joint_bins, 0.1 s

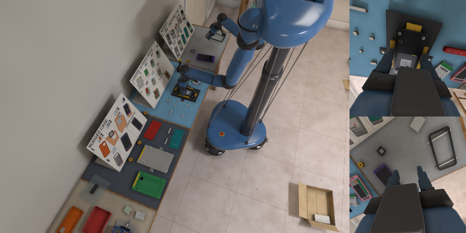R joints 20 -15 122 0 -86 -1, 399 -331 144, 34 -13 -93, -33 -95 1, 50. L joints -5 1 89 0 -90 5, 441 185 34, 1 0 -100, 0 -100 0, 73. Torso joints 791. Base. Camera 33 1256 1518, 22 -47 -85, -93 -37 -4

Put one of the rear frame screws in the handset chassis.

128 128 128 128 128 128 134 128 128 130 128 126 128 198 128 128 128 128
